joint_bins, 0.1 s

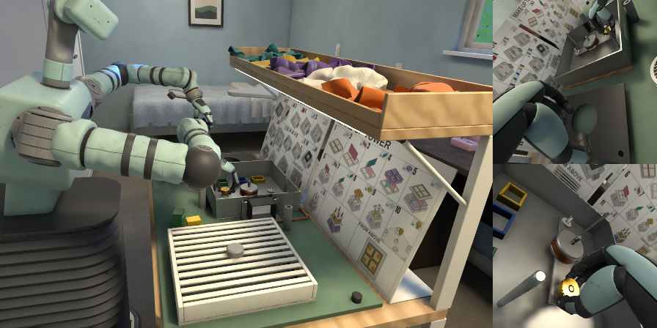R joints 87 34 -73 108 95 -135 165, 513 -39 51, 1 0 -100, 89 -46 1, 21, tips 13 23 104, 18 56 105, 4 56 105. L joints 57 93 -38 114 122 -63 3, 498 285 146, 1 0 -100, -64 77 0, 19, tips 14 -17 90, 14 -61 92, 5 -36 62. Torso joints 158. Base. Camera 296 -978 521, 27 89 -37, 96 -27 4

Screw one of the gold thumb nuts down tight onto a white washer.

125 130 131 131 122 132 117 22 127 124 129 128 130 129 128 129 128 128 128 128 128 128 128 128 61 128 128 128 128 128 128 128 128 128 128 128 128 128
